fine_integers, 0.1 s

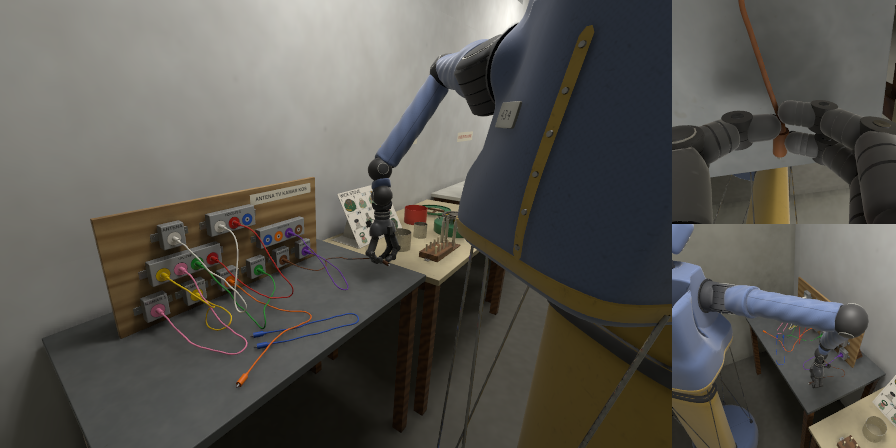R 164 -686 64, -4 6 -100, -89 -45 1, 0, tips 0 -14 159, 15 4 159, -15 12 160. Base. Camera 501 461 610, -13 -94 -31, -99 13 0
16374,-68624,6434,-26526,16283,998,0,0,-1437,15928,1517,432,15855,-1517,1180,15976,0,0,0

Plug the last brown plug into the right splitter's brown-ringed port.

17613,-69019,9482,-24049,19747,1209,0,0,420,14670,1517,-674,15147,-1517,-412,15168,-9,0,-4
